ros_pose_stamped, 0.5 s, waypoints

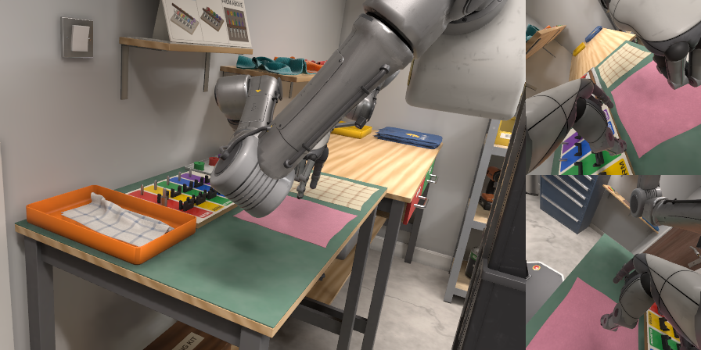R 327 -63 109, 0 0 -100, 5 100 0, 47, tips 12 8 133, 16 94 136, 7 47 80, -11 43 71. L 477 -70 109, 2 0 -100, 5 100 0, 47, tips 12 -8 134, 16 -94 135, 7 -47 80, -11 -43 71. Base. Camera 12 886 434, 40 -87 -29, -89 -45 11
right_pose: {position: {x: 0.3272, y: -0.0629, z: 0.1091}, orientation: {x: 0.023, y: 1.000, z: 0.000, w: 0.001}}
right_gripper: {position: 0.0465}
right_thumb: {thumb_x: 0.0116, thumb_y: 0.0079, thumb_z: 0.1335}
right_index: {index_x: 0.0164, index_y: 0.0940, index_z: 0.1355}
right_middle: {middle_x: 0.0068, middle_y: 0.0471, middle_z: 0.0801}
right_ring: {ring_x: -0.0107, ring_y: 0.0434, ring_z: 0.0712}
left_pose: {position: {x: 0.4769, y: -0.0699, z: 0.1086}, orientation: {x: 0.023, y: 1.000, z: 0.001, w: 0.011}}
left_gripper: {position: 0.0469}
left_thumb: {thumb_x: 0.0115, thumb_y: -0.0075, thumb_z: 0.1341}
left_index: {index_x: 0.0163, index_y: -0.0942, index_z: 0.1353}
left_middle: {middle_x: 0.0068, middle_y: -0.0470, middle_z: 0.0802}
left_ring: {ring_x: -0.0107, ring_y: -0.0434, ring_z: 0.0713}
base: {forward: 0.0000, left: 0.0000, turn_left: 0.000}

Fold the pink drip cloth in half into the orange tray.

right_pose: {position: {x: 0.3015, y: -0.1271, z: 0.0636}, orientation: {x: 0.028, y: 1.000, z: 0.001, w: 0.001}}
right_gripper: {position: 0.0464}
right_thumb: {thumb_x: 0.0121, thumb_y: 0.0086, thumb_z: 0.1335}
right_index: {index_x: 0.0165, index_y: 0.0934, index_z: 0.1355}
right_middle: {middle_x: 0.0071, middle_y: 0.0465, middle_z: 0.0793}
right_ring: {ring_x: -0.0107, ring_y: 0.0430, ring_z: 0.0705}
left_pose: {position: {x: 0.4537, y: -0.1364, z: 0.0631}, orientation: {x: 0.029, y: 1.000, z: -0.004, w: 0.001}}
left_gripper: {position: 0.0470}
left_thumb: {thumb_x: 0.0116, thumb_y: -0.0072, thumb_z: 0.1341}
left_index: {index_x: 0.0163, index_y: -0.0938, index_z: 0.1353}
left_middle: {middle_x: 0.0068, middle_y: -0.0472, middle_z: 0.0794}
left_ring: {ring_x: -0.0107, ring_y: -0.0436, ring_z: 0.0711}
